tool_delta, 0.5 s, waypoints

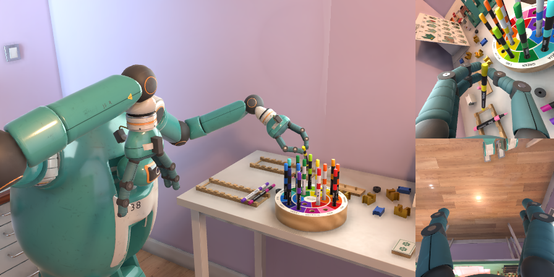R -143 430 893, 0 100 0, 60 1 80, 126, tips 0 -75 146, 12 74 147, -12 74 147. L 299 593 1553, 66 56 -50, -74 60 -31, 8, tips 0 12 146, 12 -13 146, -12 -12 147. Base. Camera 764, -2 33 94, 100 5 0

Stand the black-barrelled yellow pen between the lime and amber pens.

R500500499500500500500 L591466534506543429492t500494498i500504499m500506498 B500500500
